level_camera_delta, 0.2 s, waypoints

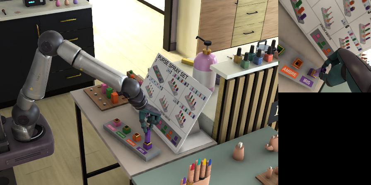R 42 920 1231, -2 97 -24, 76 17 62, 3, tips 15 34 124, 16 58 125, 6 45 63, -10 43 56, -22 42 51. Base. Camera 1033, 0 51 86, 100 -1 0

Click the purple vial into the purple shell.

R500501498507500500497t506536482i507466481m500500500r500499500l501500500 B500500500
